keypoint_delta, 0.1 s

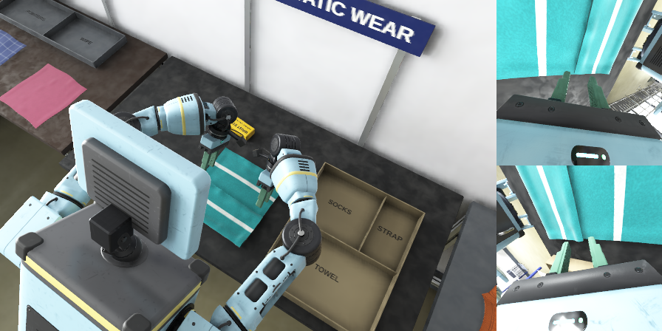R 51 1119 554, -29 85 -44, 49 53 69, 34. L -133 1117 689, -30 85 -43, -49 -53 -70, 35. Base. Camera 1184, 0 85 52, 100 0 0

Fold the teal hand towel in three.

R508482510522532532533513547 L508481510523533532534514548 B500500500
